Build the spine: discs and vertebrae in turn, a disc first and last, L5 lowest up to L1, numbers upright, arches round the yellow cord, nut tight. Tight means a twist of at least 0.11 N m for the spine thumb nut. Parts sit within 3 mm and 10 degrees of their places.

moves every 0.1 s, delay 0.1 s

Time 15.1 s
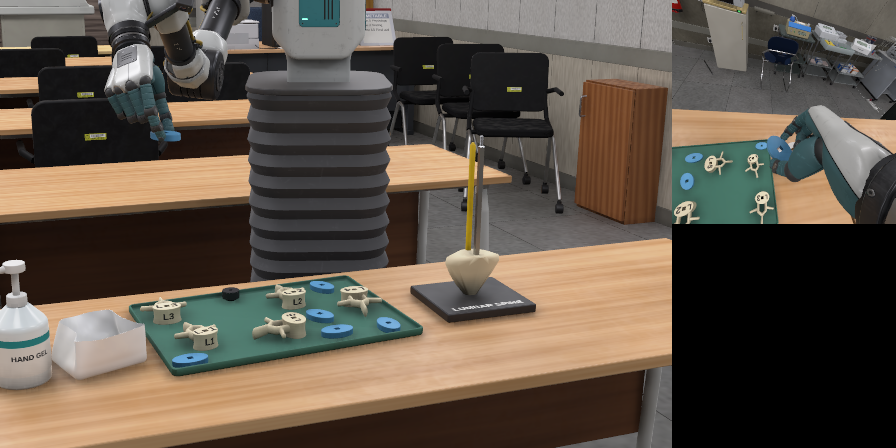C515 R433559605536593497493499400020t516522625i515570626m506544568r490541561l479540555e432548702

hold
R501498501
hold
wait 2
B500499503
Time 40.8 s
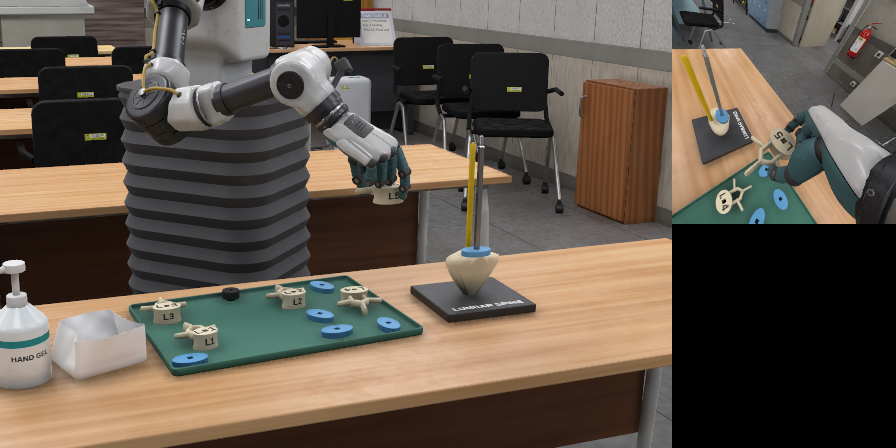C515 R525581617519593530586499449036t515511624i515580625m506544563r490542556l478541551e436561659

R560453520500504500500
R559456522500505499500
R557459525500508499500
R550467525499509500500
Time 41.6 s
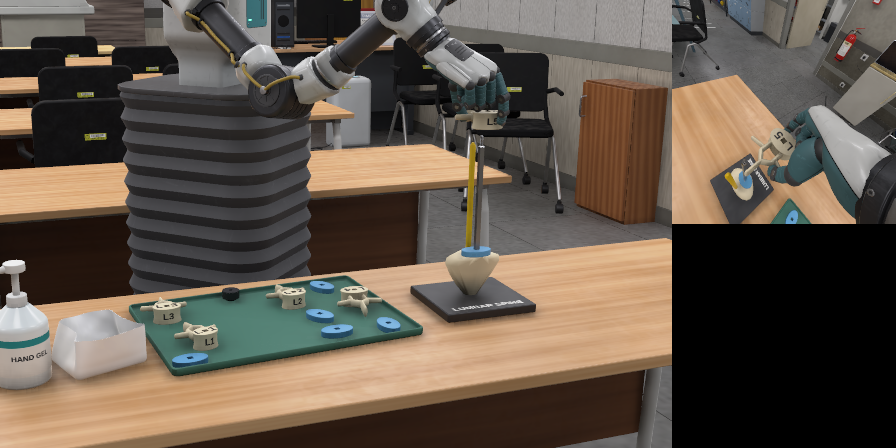C515 R562557632524593527577499437036t515511624i515580625m506544563r490542556l478541551e477554677

R499498501t502512499m500501500r500501499
hold
R500498502
R499499507
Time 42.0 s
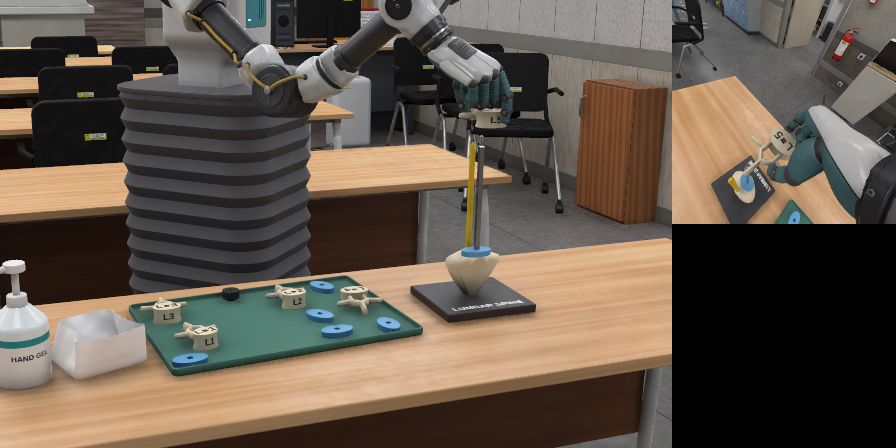C515 R562557632524593527577498436036t516511624i515580625m506545563r490543556l478541551e477554677

R499500513
R498502520
R497504526
R497505529
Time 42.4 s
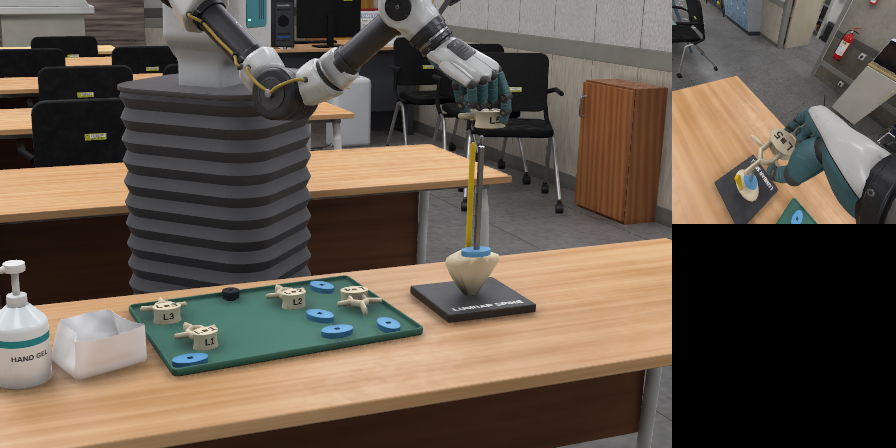C515 R562558637524593526577498436036t516511624i515580625m506545563r490543556l478541551e476558681

R497506529
R498506523
R498506515
R499505507
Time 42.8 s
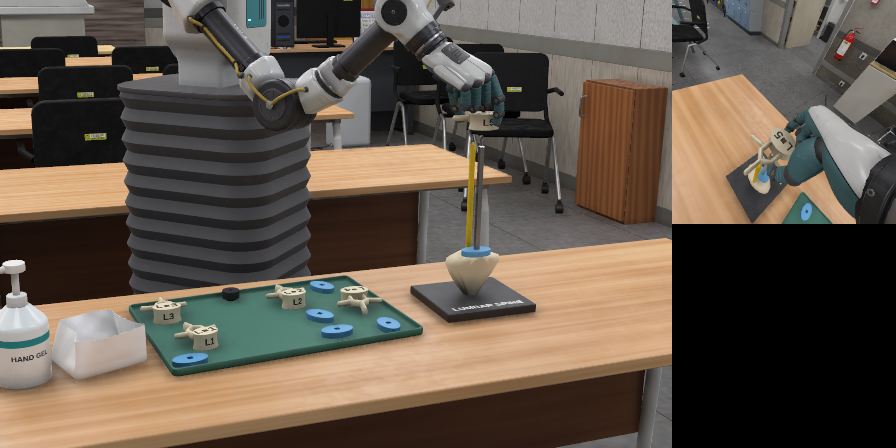C515 R560561646524593526577498436036t516511624i515580625m506545563r490543556l478541551e476562687

R500505503
R500505501
R499506502
R499507502
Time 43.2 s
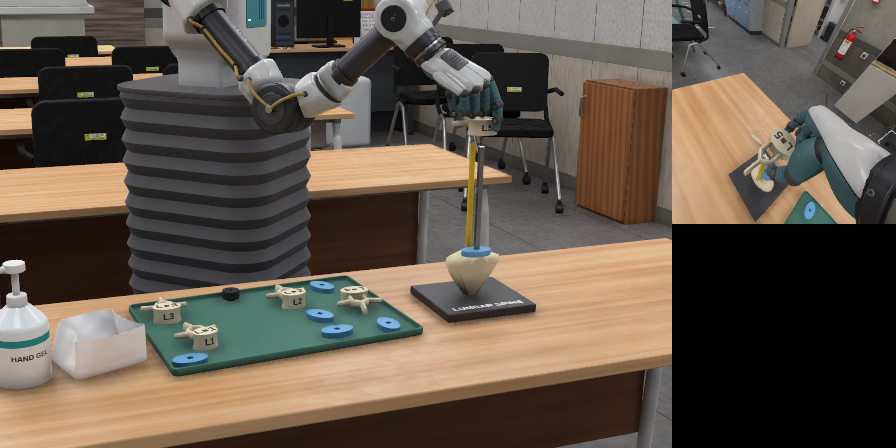C515 R561564647524593527577498436036t516511624i515580625m506545563r490543556l478541551e475564688

R499508502
R500508501
R500509501
R499509501
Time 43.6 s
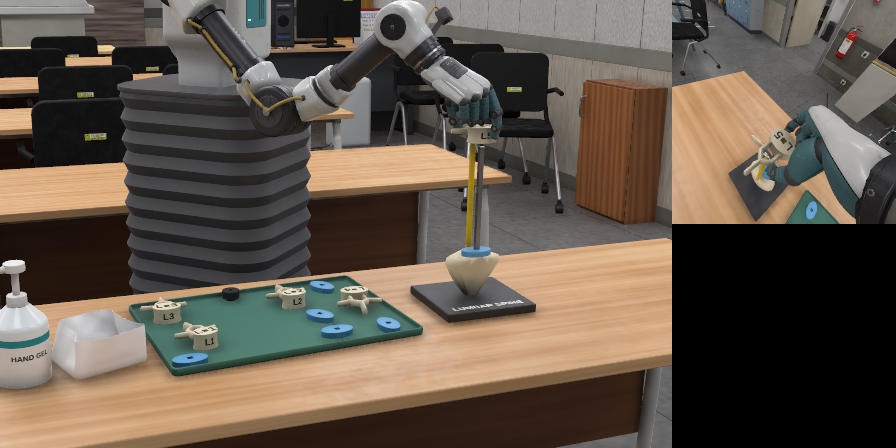C515 R560567647524593527577498436036t516511624i515580625m506545563r490543556l478541551e474565689

R499508502
hold
R500500502
hold
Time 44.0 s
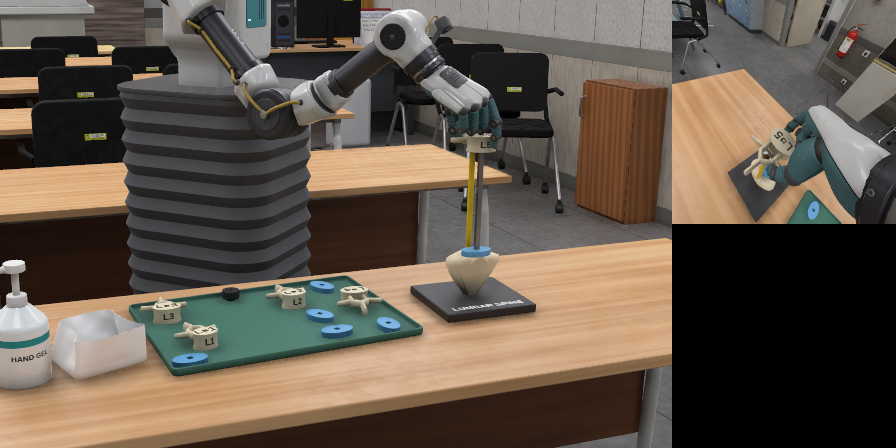C515 R560571647524593527577498436036t516512624i515580625m506545563r490543556l478541551e473566689

Rt500512499
hold
hold
hold
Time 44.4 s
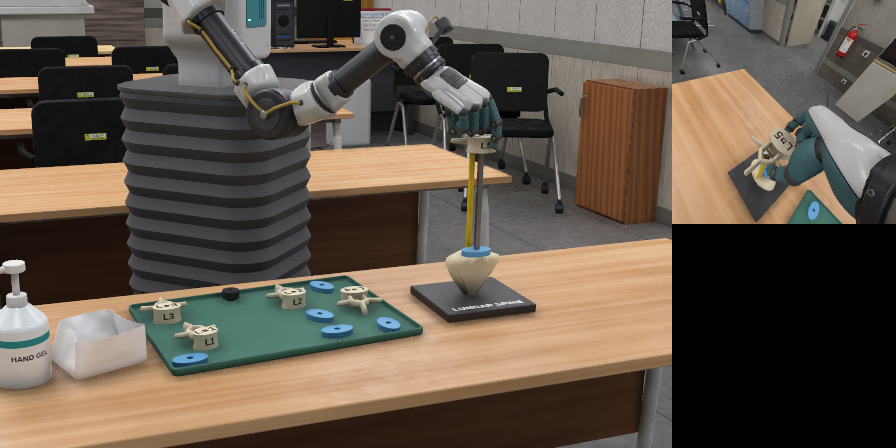C515 R560571647524593527577498436036t516512624i515580625m506545563r490543556l478541551e473566689

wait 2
R499512502
R499527502
R499542502
R499545502
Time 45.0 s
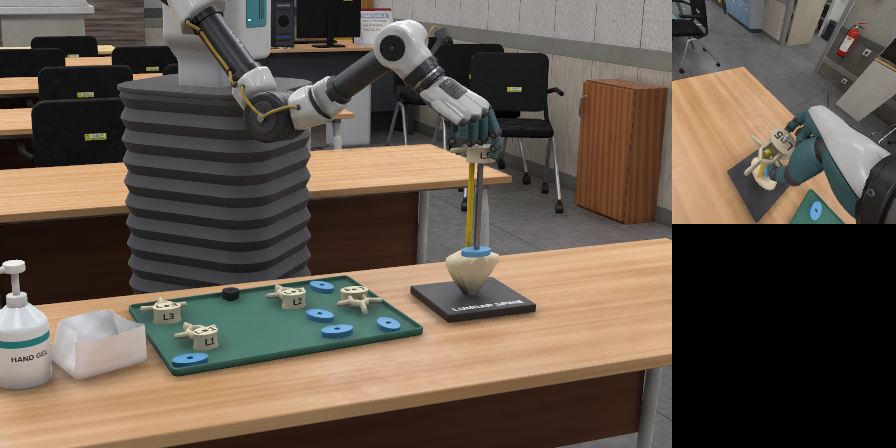C515 R560579647524593527577498436036t515512624i515580625m506545563r490543556l478541551e470569691

R499547502
R499547502
R499548502
R499547502
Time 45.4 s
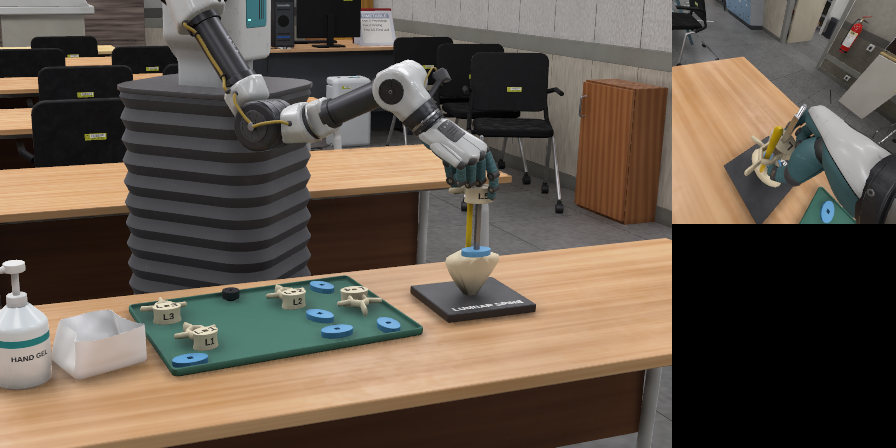C515 R560597647524593527577498436036t515512624i515581625m506545563r490543556l478541551e465573693

R499543502
R499537502
R500526502
R499517502t501508499i501490499
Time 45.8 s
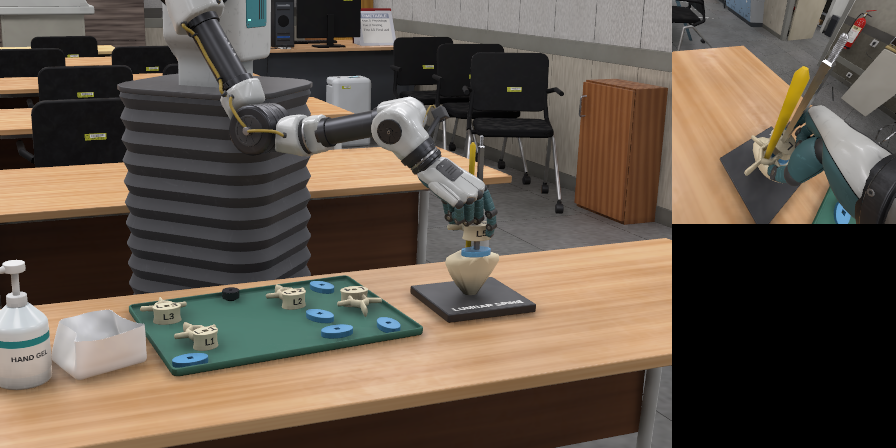C515 R560612647524593527577498436036t515512624i515581625m506545563r490543556l478541551e464574695

Rt500503500i500497500
R499502501t500499500i500501500
Rt500497500i500503500
Rt500495500i500504500
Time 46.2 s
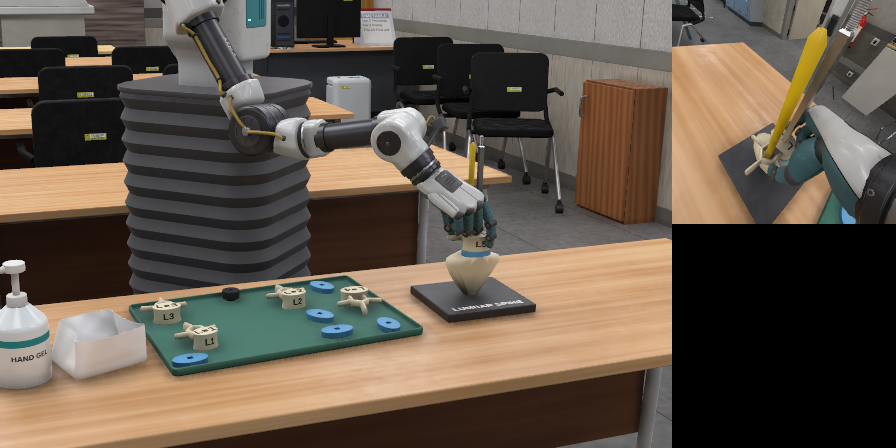C515 R560614647524593527577498436039t515511624i515583625m506545563r490543556l478541551e463575695

Rt500492500i500507500m500499505r500498504l500499502
Rt500495500i500505500m500498507l501498505
Rm500498507r500498507l500499504
Rm500500506r500500504
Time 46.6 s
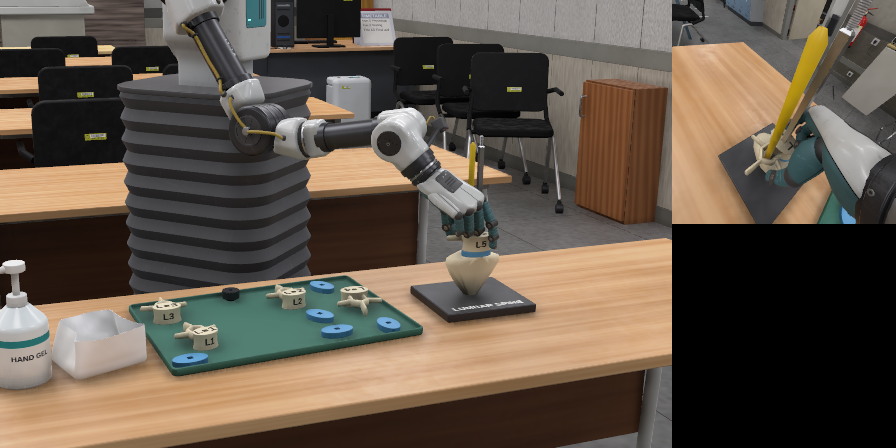C515 R560614647524593527577498436047t515504624i515589625m506543569r490541560l478540555e463575695

Rm500500505r500500502l500500502
Rr500500502
hold
Rr500500502l501500502
Rr500500502
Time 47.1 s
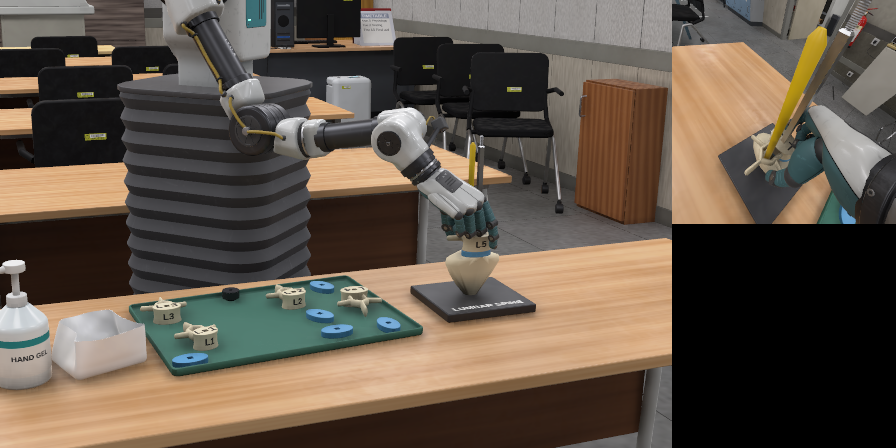C515 R560614647524593527577498436047t515504624i515589625m506543574r490541565l479540558e463575695

R499492501t500504500i500497500
R498480500t500508500i501493500m500500498r500500499l500500499
R497463498t500502500i500498500m500501500r500500501l500499501
R495449495i500501500m500500501
R493436493t500498500i500502500l500500501
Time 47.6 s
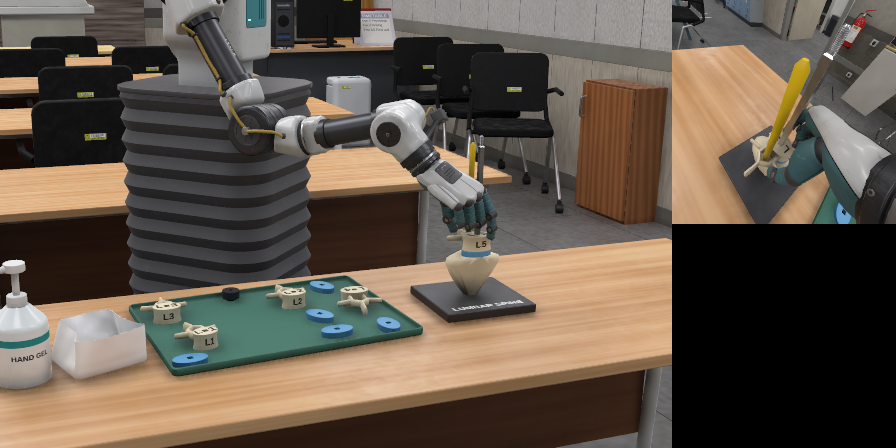C515 R560606646524593526577498436041t515509624i515585626m506544573r490541565l479539559e464574693

R492427492
R491421491t500503500i500497500
R491419491t500508500i500493500m500500498r500500498l500500498
R489424490500501501500t500502500i500498500m500500499r500499500l501500500
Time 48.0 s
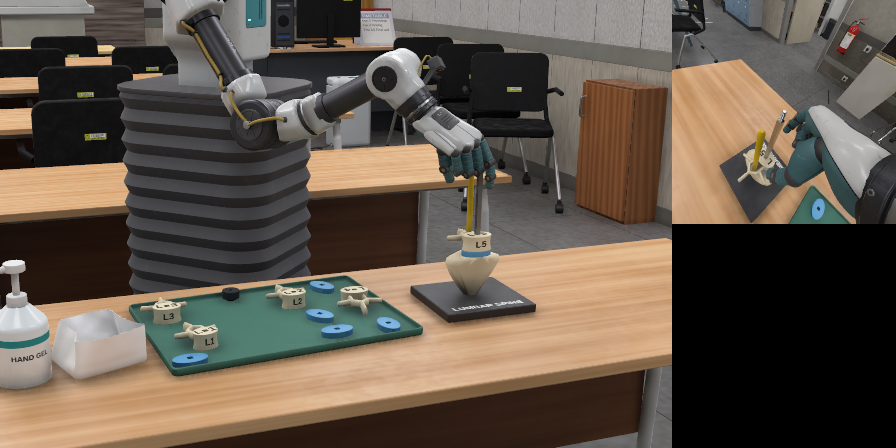C515 R557579643524593526577498436040t515509624i515585625m506543575r490541566l478539559e467568686

R488432490500504501500
R483454487500512500500t500498500i500501500m500500501l500500501
R477485484500523500500
R472516482500531500500t500502500i500497500
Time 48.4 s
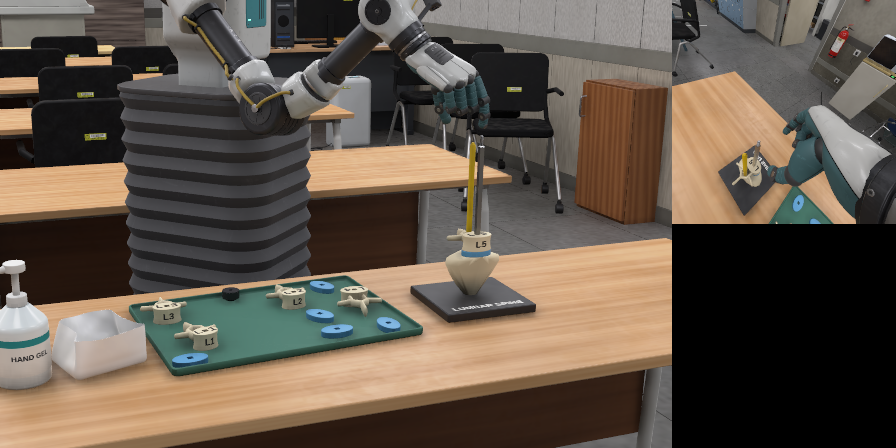C515 R552558638527593524570498429038t515510624i515583626m506543574r491540566l479539559e469563680

R470534482500534500500t500507500i500492500m500500498r500501498l500500498
R470544482500535500500t500502500i500498500m500501500r500501500l501500500
R470552481500535500500m500500501l500500501
R471558481500535500500t500499500i500502500m500500501l500500501
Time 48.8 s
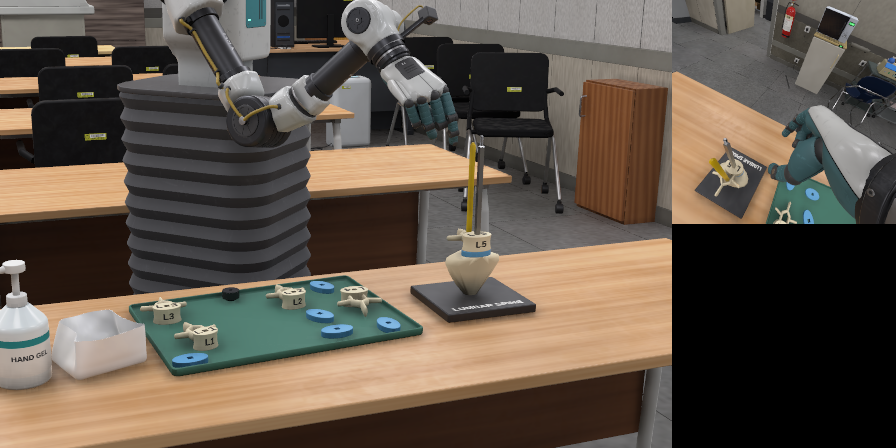C515 R541571629534593511534499406032t515514624i515578626m506544573r491540566l479539559e461573687

R472563481500534500500
R472567482499534500500t500503500i500497500
R473570483499533501500t500507499i500492499m500500498r500500498l500500498
R475571484499531500500t500503500i500497500m499500500r499500500l501500500
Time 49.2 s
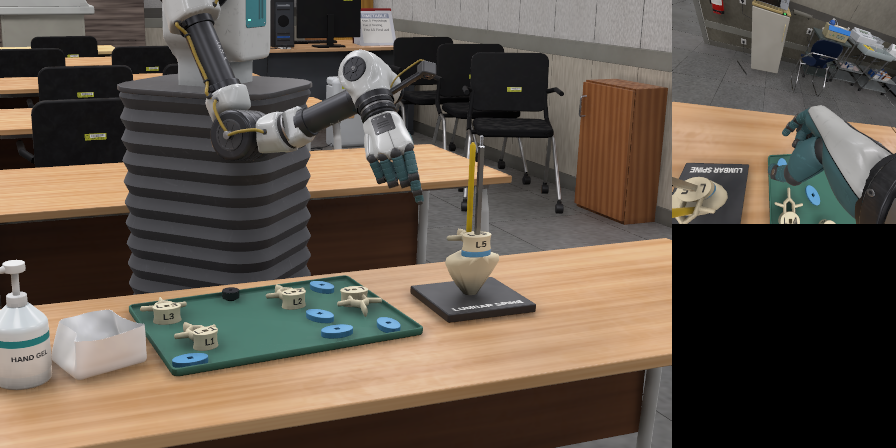C515 R531595621536593496491499400031t515515624i515578626m506544574r491541566l479539559e454578693

R478570486500527500500t499500500i500501500m500500501l500500501
R483562489500521500500t500498500m500500501r500500501l500500501
R488548493500514500500
R494529497499508500500
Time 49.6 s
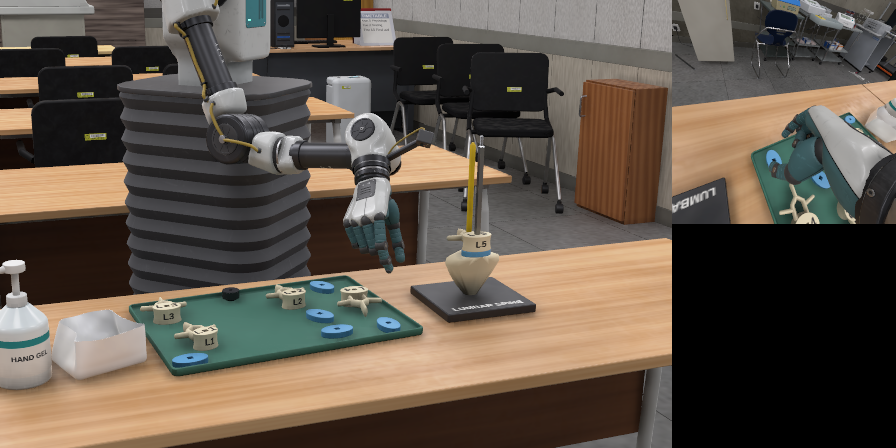C515 R524620615532594485459499409029t515517624i515577625m506544574r490541566l478539560e454579694

R497513500
hold
R500498501
hold
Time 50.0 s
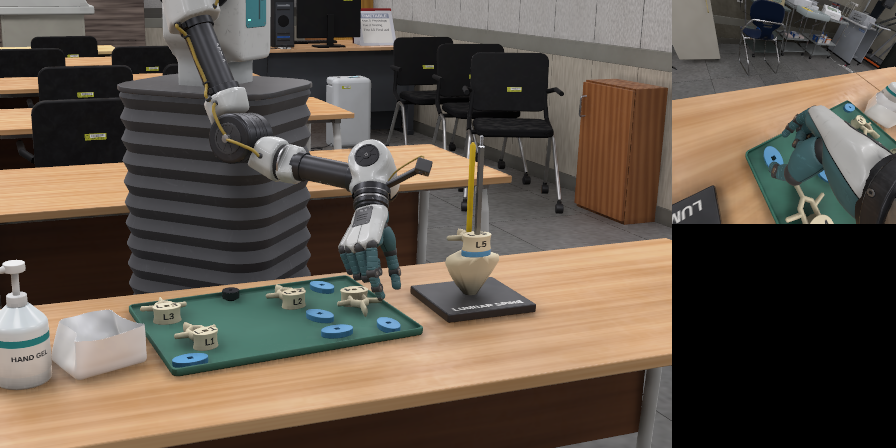C515 R523626614531593483455498411029t515516624i515577625m506544574r490541566l478539560e454579694

R500500501
R500512501
R500525501500499500500
R500531501
R500527501
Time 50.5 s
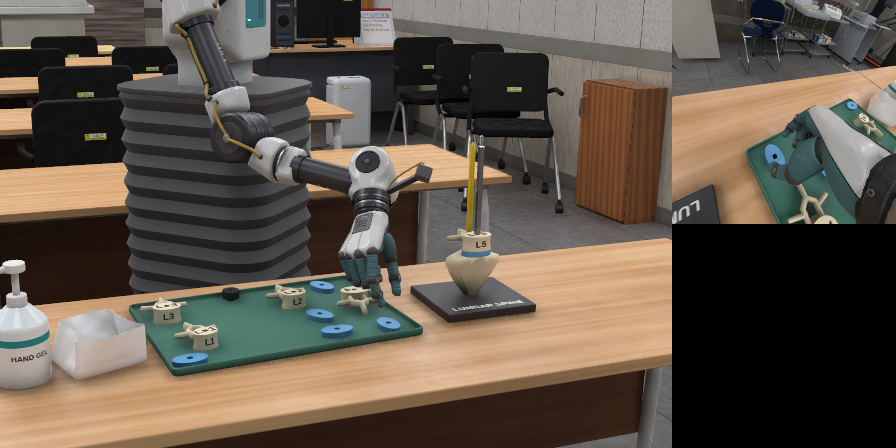C515 R523632614531594483456498410029t515516624i515577625m506544574r490541566l478539560e455578694

R500520501
R499514501
hold
R499501501
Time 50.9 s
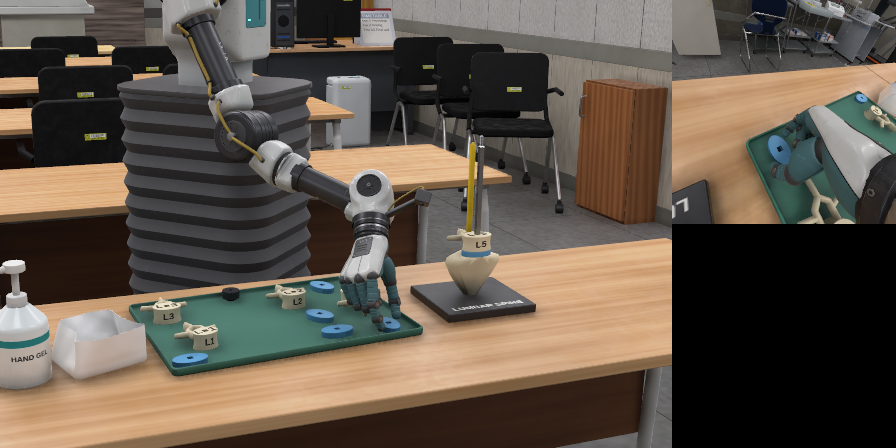C515 R523640614531594483456498410029t515516624i515577625m506544574r490541566l478539560e457577694

hold
Rt500506500i500494500
Rt500502500i500498500
Rt500506500i501495500m500500498r500500498l501500498
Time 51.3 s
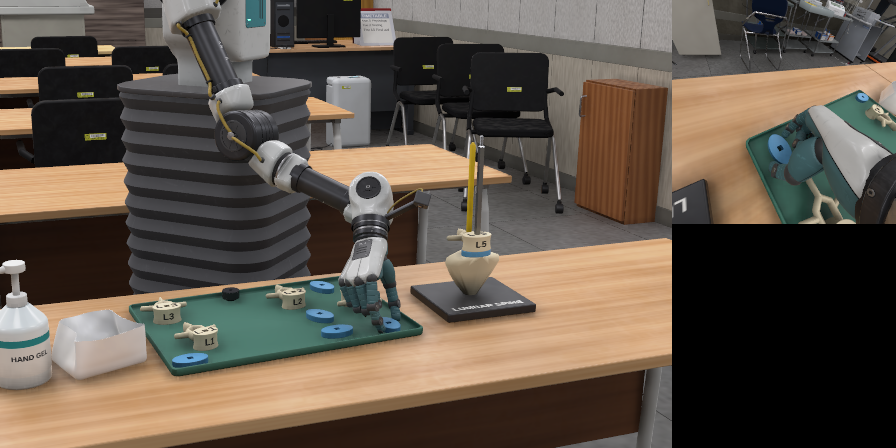C515 R523640614531593483456498410025t516518624i515574625m506544574r490541566l478539560e457577693

R500499501500500500500t499506499i500495499m500500497r500500497l501500497
Ri500495499m500500497
R499499501t499506499i500496499m500500497r500500497l500500497
Rt500505500m500500497r500500497
